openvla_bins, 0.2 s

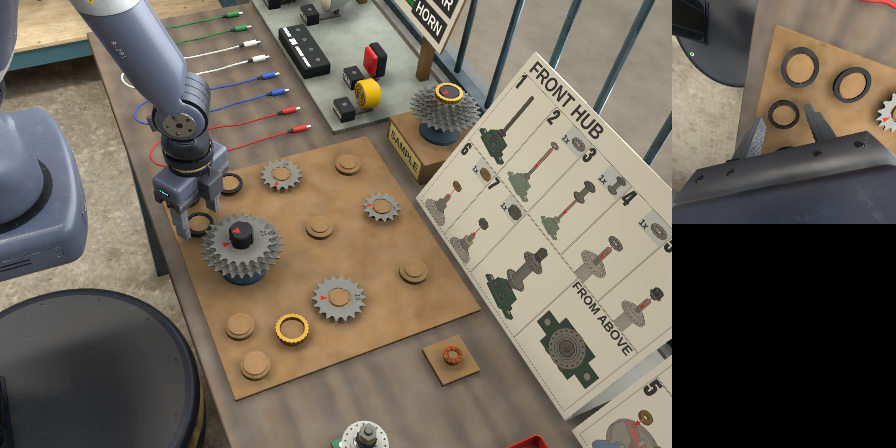R -213 -11 1031, -7 63 77, 53 -63 56, 58. Base. Camera 828, 7 -63 -77

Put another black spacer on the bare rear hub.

128 130 131 128 128 128 134 128 128 128
